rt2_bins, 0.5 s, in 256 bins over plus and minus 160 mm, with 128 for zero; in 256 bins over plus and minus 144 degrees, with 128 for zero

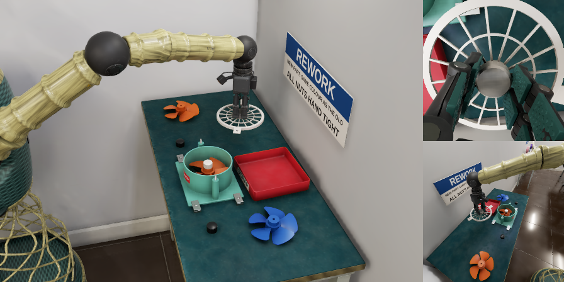R 921 -227 156, -1 0 -100, 50 87 -1, 37. Camera 319 -1510 1025, 29 76 -58, 93 -36 0

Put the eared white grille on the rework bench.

0 158 151 66 128 128 123 180
